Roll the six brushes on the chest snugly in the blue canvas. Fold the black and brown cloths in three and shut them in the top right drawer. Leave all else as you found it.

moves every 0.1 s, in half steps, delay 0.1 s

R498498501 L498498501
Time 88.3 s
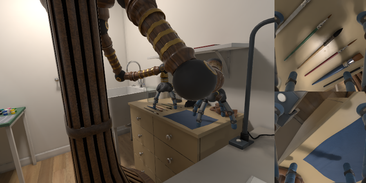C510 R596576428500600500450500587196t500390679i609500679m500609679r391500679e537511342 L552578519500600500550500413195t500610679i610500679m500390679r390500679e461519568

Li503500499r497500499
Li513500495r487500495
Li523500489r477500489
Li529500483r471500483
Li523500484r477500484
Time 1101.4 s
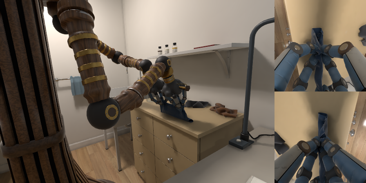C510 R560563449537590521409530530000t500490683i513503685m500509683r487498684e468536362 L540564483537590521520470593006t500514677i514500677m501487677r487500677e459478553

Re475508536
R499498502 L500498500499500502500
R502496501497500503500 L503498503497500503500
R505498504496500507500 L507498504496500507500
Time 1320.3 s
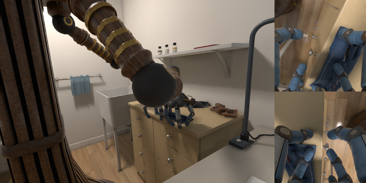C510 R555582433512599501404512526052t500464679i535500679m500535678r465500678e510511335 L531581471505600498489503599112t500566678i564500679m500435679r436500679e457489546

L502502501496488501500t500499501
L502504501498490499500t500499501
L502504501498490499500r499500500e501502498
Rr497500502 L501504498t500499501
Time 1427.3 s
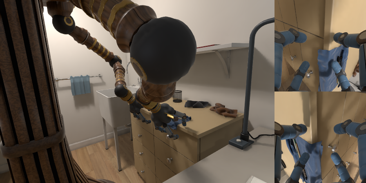C510 R547586431558575533419547535088t500446679i554500678m500553679r446500679e511494312 L515586485560572535508451587088t500553679i554500678m500446679r446500679e454487551

hold
R504500501501500496500t500497500i503500500m500503500r497500500 L499502502503500497500t500503500i503500500m500498500r497500500
R508502500t500492500i508500500m500508500r492500500 L501504502505500491500t500504500i504500500m500496500r496500500
R509504498501500496500 L501504504505500489500
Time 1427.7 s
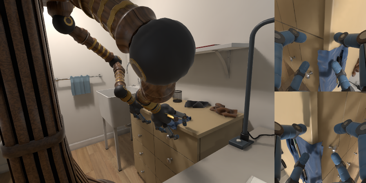C510 R548587431559574533420548536094t500443679i557500678m500556679r443500679e511495312 L516587485563569536507449586092t500556679i556500678m500444679r444500679e454488550

R509506498504500495500 L498504506505500489500
R508506500504500495500 L496504505505500489500
R508504500 L499504504507500490500
R508504500501500496500 L501504504507500492500
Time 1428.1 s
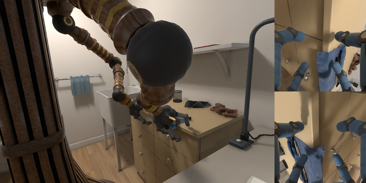C510 R551588431561571535421550536103t500439679i562500678m500561679r438500679e510495312 L516587487568562539503445583096t500557679i558500678m500442679r443500679e454491547

R510504501502500494500 L501504504505500491500
R510502503504500495500 L503502505505500491500
R509498505 L507500506504500493500
R508498507501500496500 L510498509502500494500
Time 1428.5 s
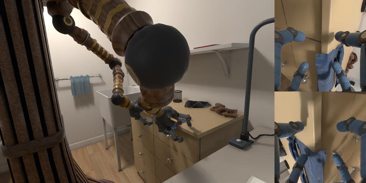C510 R554589432563569536423551537103t500439679i562500678m500561679r438500679e509496312 L518588488571557541499442581096t500557679i558500678m500442679r443500679e454492546

R510498507501500496500 L510498507502500494500
R510498507503500497500 L510498507504500495500
R510498507503500497500 L510498507503500497500
R510498507501500496500 L510498507501500496500
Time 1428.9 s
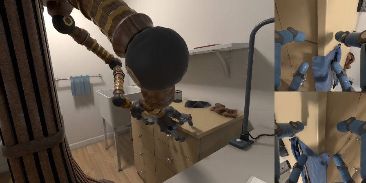C510 R556589433565566537424553538103t500439679i562500678m500561679r438500679e509497313 L521588490573554542498440580096t500557679i558500678m500442679r443500679e455492545

R510498507501500496500 L508498507502500494500
R510498507501500496500 L508498507504500495500
R508498507501500496500e494510505 L508498507504500495500
R503492505 L505494506501500498500e508492500
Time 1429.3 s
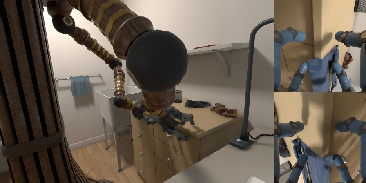C510 R559589435566565538425554539103t500439679i562500678m500561679r438500679e508499314 L523587491575550543495439579096t500557679i558500678m500442679r443500679e455493544

R498486501500500500500 L499488502498500501500
R498484501499500502500 L499486502497500503500
R498486501499500502500 L499486502498500506500
R496486499499500504500 L498486501498500508500
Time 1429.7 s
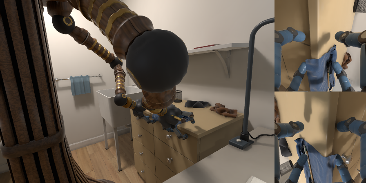C510 R559586435566565538425553538103t500439679i562500678m500561679r438500679e509497314 L524585491574553542497440580096t500557679i558500678m500442679r443500679e456490546

R492486498497500503500 L496488499495500509500
R492486498497500503500 L496490499493500508500
R492488498497500503500 L496488499493500508500
R492486498499500504500 L496488501495500509500
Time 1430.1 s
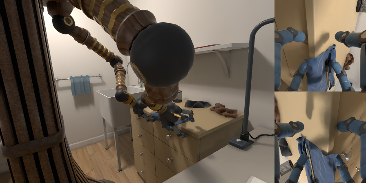C510 R558584434564568536423552537103t500439679i562500678m500561679r438500679e511495313 L523583491570559540501443582096t500557679i558500678m500442679r443500679e456487549

R492486498499500504500 L494488498495500511500
R493486496497500503500 L494488498493500510500
R492486498497500503500 L496486499493500508500
R492484498497500503500 L496486501496500507500
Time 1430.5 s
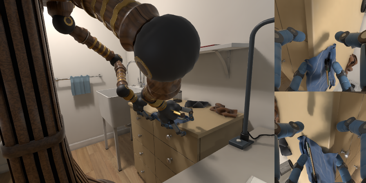C510 R556581433562570535422550537103t500439679i562500678m500561679r438500679e513493312 L522581490565566537505447585096t500557679i558500678m500442679r443500679e456483552

R494484498 L496486501496500507500
R494484498499500502500 L496486499496500507500
R494484498499500502500 L498486499496500505500
hold
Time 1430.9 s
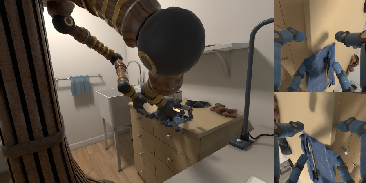C510 R555578433560572535421549536103t500439679i562500678m500561679r438500679e515490311 L522578490562570535508450586096t500557679i558500678m500442679r443500679e455481554

L498496501
hold
R498498501
hold
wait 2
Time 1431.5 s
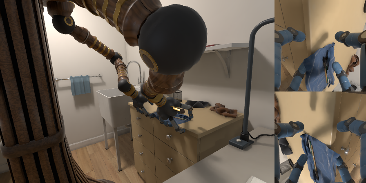C510 R555578433560572535421549536103t500439679i562500678m500561679r438500679e515490311 L522578490562570535508450586096t500557679i558500678m500442679r443500679e455481555

R498500501501498502500t500503500i497500500m500497500r503500500 L498502499498504499500t500496500i497500500m500503500r503500500
R495502503505494504500t500505500i496500500m500495500r505500500 L497504497496506499500t500495500i496500500m500505500r505500500
R495502503506494502500t500505500i496500500m500495500 L497502497495506496500t500495500i496500500
R496502501506494502500t500505500i496500500m500495500r505500500 L499502498493506496500t500495500i496500500m500505500r505500500
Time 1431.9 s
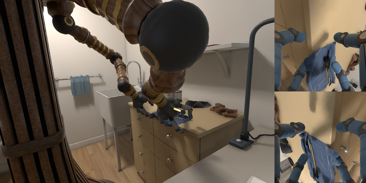C510 R555578433558572538419547535095t500443679i559500678m500558679r442500679e515489310 L522579490563570532510452587087t500553679i554500678m500446679r446500679e455480556

R496502501505494504500t500505500i496500500m500495500r505500500 L499502498493506496500t500495500i496500500m500505500r505500500
R494502500505492504500t500505500i496500500m500495500r505500500 L497502497495508496500t500495500i496500500m500505500r505500500
R493502502505492504500t500505500i496500500m500495500r505500500 L497502497495508496500t500495500i496500500m500505500r505500500
R495502503505494504500t500505500i496500500m500495500r505500500 L499502498495506496500t500495500i496500500m500505500r505500500
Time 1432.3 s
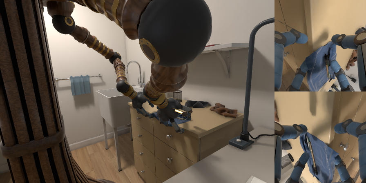C510 R554579434554572544416543533083t500449679i554500678m500552679r448500679e515486308 L522579488567570525513455588075t500546679i550500678m500452679r452500679e453479558

R493502502t500505500i496500500m500495500r505500500 L497502497t500495500i496500500m500505500r505500500
R493500502502498501500t500505500i496500500m500495500r505500500 L497502497498502499500t500495500i496500500m500505500r505500500
R491500504t500505500i496500500m500495500r505500500 L495500494t500495500i496500500m500505500r505500500
R491500502t500505500i496500500m500495500r505500500 L495500494t500495500i496500500m500505500r505500500
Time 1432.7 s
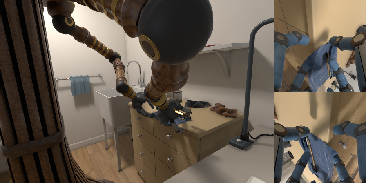C510 R553580434553571546415542532070t500456679i549500678m500545679r454500679e515486307 L522580487568570523515457589061t500539679i545500678m500458679r459500679e452479559

R491500502t500505500i496500500m500495500r505500500 L495500494t500495500i496500500m500505500r505500500
R493498502t500505500i496500500m500495500r505500500 L497500495t500495500i496500500m500505500r505500500
R493498504t500505500i496500500m500495500r505500500 L497500495t500495500i496500500m500505500r505500500
R493500504t500505500i496500500m500495500r505500500 L497500495t500495500i496500500m500505500r505500500
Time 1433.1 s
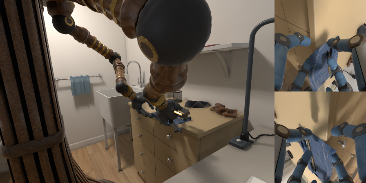C510 R552580435553571546415542532059t500462679i545500678m500540679r459500679e514487307 L522580486568570523515457589051t500534679i541500678m500463679r464500679e452480558

R491500504t500505500i496500501m500495500r505500500 L495500494t500495500i496500500m500505500r505500500
R491500502t500505500i496500501m500495500r505500500 L495500494t500495500i496500500m500505500r505500500
R491500502t500505500i496500500m500495500r505500500 L495500494t500495500i496500500m500505500r505500500
R493500502t500505500i494500500m500495500r505500500 L497502495t500495500i496500501m500505500r505500500
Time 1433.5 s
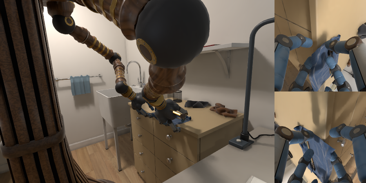C510 R550580435553571546415542532045t500469679i540500679m500534679r466500679e514487308 L521581485568570523515457589037t500527679i535500678m500470679r470500679e453481557

R493500502t500505500i494500500m500495500r505500500 L497502495t500495500i496500501m500505500r505500500
R493500502t500505500i495500500m500495500r505500500 L497500495t500495500i495500500m500505500r505500500
R493500504t500505500i494500500m500495500r505500500 L497500495t500495500i494500500m500505500r505500500
R491502504t500505500i494500500m500495500r505500500e493510502 L495502494t500495500i494500500m500505500r505500500
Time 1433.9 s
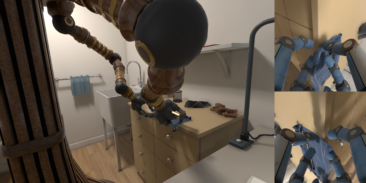C510 R549581436553571546415542532033t500475679i533500679m500528679r472500679e514488308 L521581483568570523515457589026t500520679i530500679m500475679r476500679e453482556

R491502502t500505500i494500500m500494500r505500500 L495502494t500494500i495500500m500505500r506500500
R494500500t500505500i494500500m500494500r505500500 L497500495t500494500i494500500m500505500r506500500
R493500502t500505500i494500500m500494500r505500500 L497500495t500494500i494500500m500506500r506500500
R491502504t500505500i494500500m500494500r505500500 L497502495t500494500i494500500m500506500r506500500
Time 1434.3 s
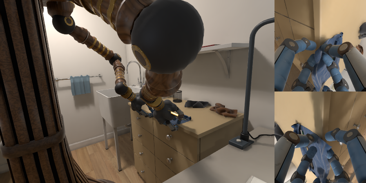C510 R548581436553571546415542532021t500481679i526500679m500521679r477500679e512490308 L521582482568570523515457589012t500513679i523500680m500481679r482500679e453482555

R491502504499504498500t500505500i494500500m500494500r506500500 L496502493502496501500t500494499i494500499m500506499r506500499
R491500504495506496500t500505500i494500500m500494500r506500500 L496500493503494503500t500494499i494500499m500506499r506500499
R491500504493506496500t500505500i494500500m500494500r506500500 L496500493505494504500t500494500i494500500m500506500r506500500
R493500504495506496500t500506499i493500499m500493499r506500499 L497500495506494502500t500495500i495500500r506500500
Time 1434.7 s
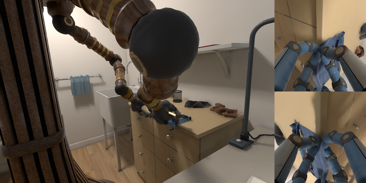C510 R547582436556572542417545534008t500487679i519500680m500515680r484500679e511493310 L520582481565571527512454588002t500508680i517500680m500486680r486499681e455485552

R491500504495506496500t500506499i493500499m500493499r506500499 L497500497506494502500t500493501i494500500m500506500r508501499e514508479
R491500504493506496500t500505500i494500499m500493499r506500499 L499498498505492504500i493501499m500508499r511501500
R493500504493508496500t500505500i494500500m500493500r506500500 L498498499505492504500t500494498i492501498m499510500r512501498
R495498503495508496500t500506500i493500499m499492501r507500499 L499498498506494502500i495501497m499511498
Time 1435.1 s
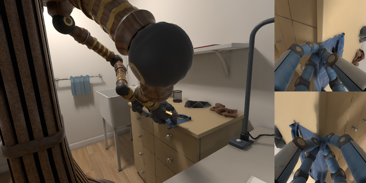C510 R546582437560572536420548536001t500491681i516501681m501511682r486500681e510497313 L520582480562571534509451587000t500508683i516500682m502489684r487500685e457487548

Rt500508500i492499499m499490499r509500499 L498498499504496501500t500489495i489501494m499512492r516501492
R498498501i495499498r511500499 Lt500483492i482500490m498518487r523500488
Rm499493497r513500498 Lt500479489i476501486m497524483r529500484
Rt500512494i486499493m498485493r515500491 Lm496524484
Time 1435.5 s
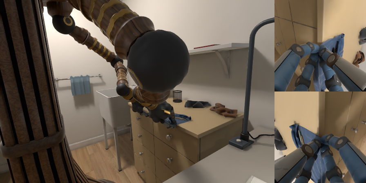C510 R546582437560572535421549536000t500492683i516501682m502510684r488499684e510498314 L520582480561571535508450586000t500507682i515499681m504489682r490498683e458487547

Rt500517492i479499489m498477489r521501486 Lr527502484
Rt500521489i474499485m497472484r526501481
hold
Rr526500483
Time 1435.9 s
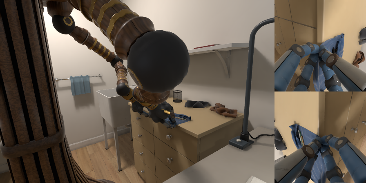C510 R546582437560572535421549536000t500493682i514502681m502510684r488501682e510498314 L520582480561571535508450586000t500507682i515498680m504489682r490498683e458487547

Rr526499484
Rm498471484
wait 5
R498496501 L498496501
R500492500 L499494502499500502500
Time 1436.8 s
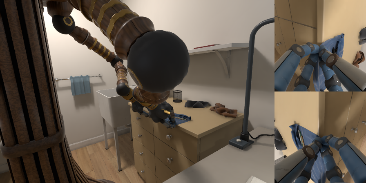C510 R546582437560572535421549536000t500493682i514502681m502510684r488501682e510498314 L520582480561571535508450586000t500507682i515498680m504489682r490498683e458487547

R502488501498500501500 L501490502
R502486501 L501488504499500502500
R502484501499500502500 L499488504499500502500
R504482501499500502500 L501486504497500503500
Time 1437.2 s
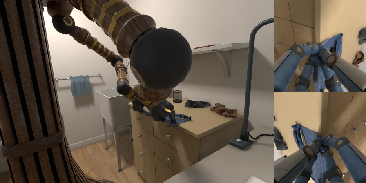C510 R546579437560573534420548536000t500493682i514502681m502510684r488501682e511497314 L521580481560572535509451587000t500507682i515498680m504489682r490498683e458486548

R506480502 L503482505497500503500
R505478504497500503500 L505480506497500503500
R505478504496500505500 L505480506496500505500
R508476507496500505500 L507480506498500506500
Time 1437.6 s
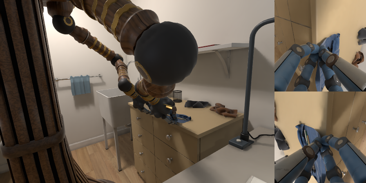C510 R548575437557575533419547535000t500493682i514502681m502510684r488501682e515494315 L522576482558575533510453588000t500507682i515498680m504489682r490498683e458483551

R510476507496500505500 L507480506498500506500
R510476507496500505500e517492507 L508478507496500505500
R510478507496500505500 L510478507496500505500
R510478509496500505500 L510480509496500505500
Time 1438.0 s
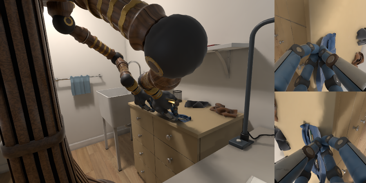C510 R550571439555578531417545534000t500493682i514502681m502510684r488501682e518492316 L524573483555577532512455589000t500507682i515498680m504489682r490498683e458479554

R512478508496500505500 L508482509496500507500
R514480508496500505500 L510484507496500507500
R514480508496500507500 L512482508496500507500
R514480508496500507500 L512484510496500507500
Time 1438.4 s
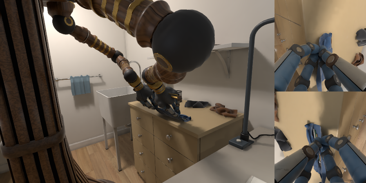C510 R554567441550582529415541533000t500493682i514502681m502510684r488501682e523489319 L527569485550581529515459590000t500507682i515498680m504489682r490498683e458475556

R516480511496500507500 L514484510496500507500
R516482511495500509500 L514486510496500507500
R516482511495500509500 L513486512495500509500
R518484511496500507500 L513486512495500509500e505476510
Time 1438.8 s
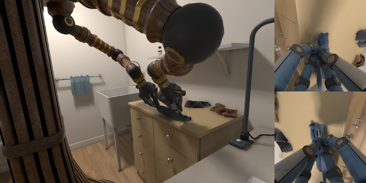C510 R557563442546585526413537531000t500493682i514502681m502510684r488501682e529485322 L530566486546585527517462591000t500507682i515498680m504489682r490498683e459472558

R518486511496500507500 L516488511493500508500e506476508
R518488511495500509500 L516490511493500508500e503484505
R518490511493500508500 L516492511495500509500
R518492511493500508500 L514494510496500507500
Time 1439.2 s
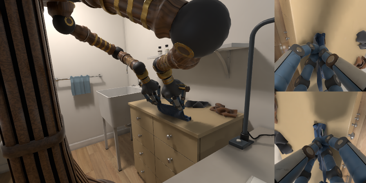C510 R561561445539589522410532530000t500493682i514502681m502510684r488501682e534482327 L534564489539589523519468593000t500507682i515499680m504489682r490498683e459468559

R516492511496500507500 L512494510496500507500
R512492510498500506500 L512494510496500507500
R512494508496500505500 L510494507496500505500
R510496507496500505500 L507496506496500505500
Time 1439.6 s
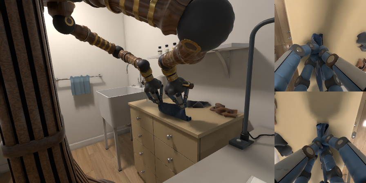C510 R565560447535591520409529529000t500493682i514502681m502510684r488501682e538479330 L537563491535591521521471593000t500507682i515499680m504489682r490498683e460466560

R507496506 L505498506497500503500
R505498504499500502500 L505498506498500501500
R501498502499500502500
hold
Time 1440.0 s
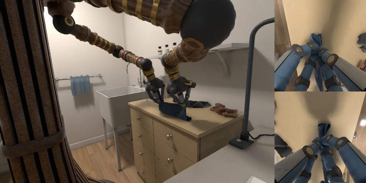C510 R567560448533593519408527529000t500493682i514502681m502510684r488501682e539479332 L539563491533593519521473594000t500507682i515499680m504489682r490498683e460465560

hold
hold
hold
hold
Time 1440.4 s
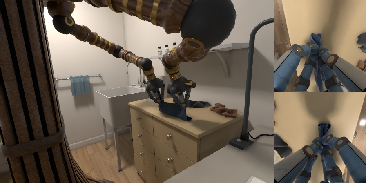C510 R566560448532593519408526529000t500493682i514502681m502510684r488501682e539478332 L538563491533593519521473594000t500507682i515499680m504489682r490498683e460465560

hold
hold
hold
hold
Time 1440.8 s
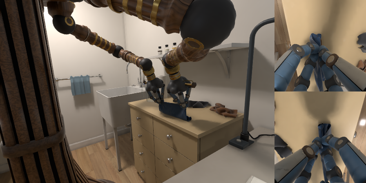C510 R566560448532593519408526529000t500493682i514502681m502510684r488501682e539479332 L538563491533592519521473594000t500507682i515499680m504489682r490498683e460465560

hold
hold
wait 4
R500496500498500499500 L499496502499500502500
R501494502498500501500
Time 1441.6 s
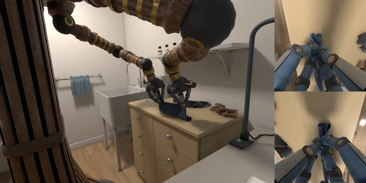C510 R567560448533593519408526529000t500493682i514502681m502510684r488501682e539478332 L539563491533593519521474594000t500507682i515499680m504489682r490498683e460465560

R503492503497500503500 L501496502499500504500
R505492504499500504500 L501494504
R507492506499500504500 L503492505497500503500
R507490506497500503500 L503494505496500505500
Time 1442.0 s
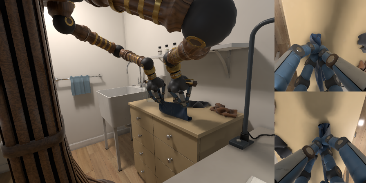C510 R568559449530594517407524528000t500493682i514502681m502510684r488501682e541477334 L540562492530594517522475594000t500507682i515499680m504489682r490498683e460464560

R505490506497500503500 L503494505
R505492504497500503500 L503492503497500503500
R503492503 L501494502
R503492503499500502500 L501496502499500502500
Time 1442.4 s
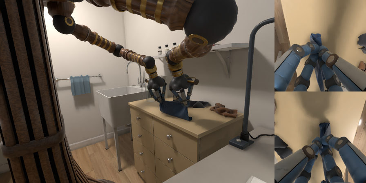C510 R569557450528595516407523528000t500493682i514502681m502510684r488501682e543475336 L541561493528595516523478595000t500507682i514499680m504489682r490498683e461463561

hold
hold
hold
hold
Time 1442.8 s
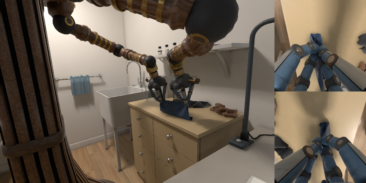C510 R570557450527595516407522528000t500493682i514502681m502510684r488501682e543475336 L541561493527595516523478595000t500507682i514499680m504489682r490498683e461463560

L495498503
hold
hold
hold
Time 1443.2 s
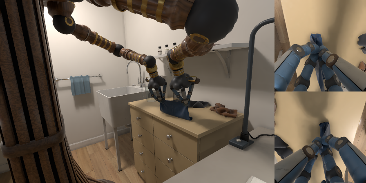C510 R570557450527595516407522528000t500493682i514502681m502510684r488501682e543475336 L541561493527595516523478595000t500507682i514499680m504489682r490498683e461463561

hold
hold
hold
hold
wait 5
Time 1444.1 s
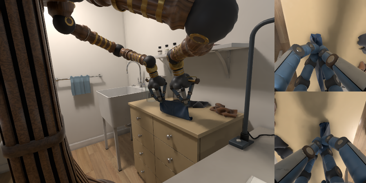C510 R570557450527595516407522528000t500493682i514502681m502510684r488501682e543475336 L541561493527595516523478595000t500507682i514499680m504489682r490498683e461463561

hold
hold
hold
hold
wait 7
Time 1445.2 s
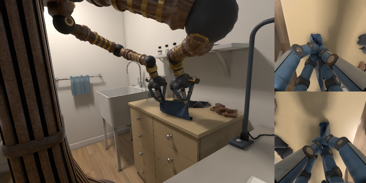C510 R570557450527595516407522528000t500493682i514502681m502510684r488501682e543475336 L541561493527595516523478595000t500507682i514499680m504489682r490498683e461463561

hold
hold
hold
hold
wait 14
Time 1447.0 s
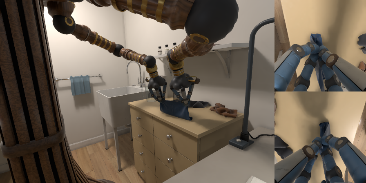C510 R570557450527595516407522528000t500493682i514502681m502510684r488501682e543475336 L541561493527595516523478595000t500507682i514499680m504489682r490498683e461463561

hold
hold
hold
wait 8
R501498502498500501500 L499498502499500502500
